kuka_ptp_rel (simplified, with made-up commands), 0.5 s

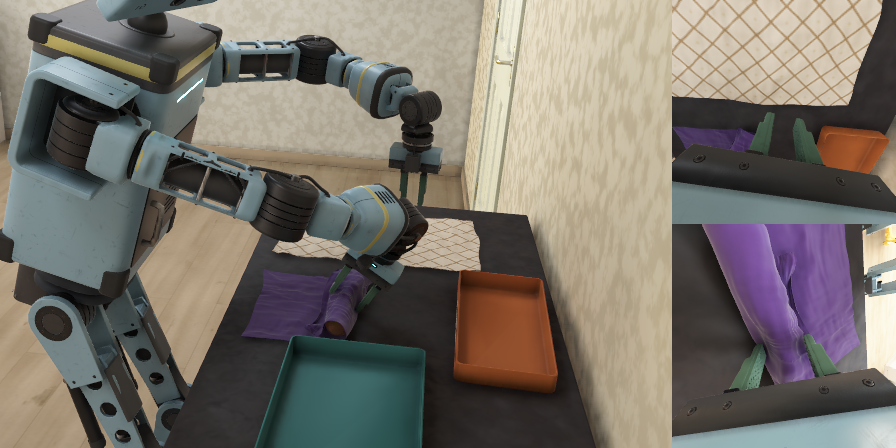R joints 86 -2 -98 48 106 -87 -32, 442 23 38, -48 9 -87, -86 14 49, 54. L joints 104 41 -99 80 91 -80 -60, 554 282 162, 0 0 -100, 99 -16 0, 28. Torso joints 487. Base. Camera 536 -1443 827, -8 92 -39, 99 11 5

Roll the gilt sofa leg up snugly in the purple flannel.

R: PTP_REL {A1 -0.60, A2 -1.49, A3 -1.11, A4 -3.41, A5 0.58, A6 0.26, A7 -2.11}
R: GRIP(20.0)
L: PTP_REL {A1 0.10, A2 -0.10, A3 0.06, A4 -0.27, A5 0.06, A6 -0.08, A7 -0.17}
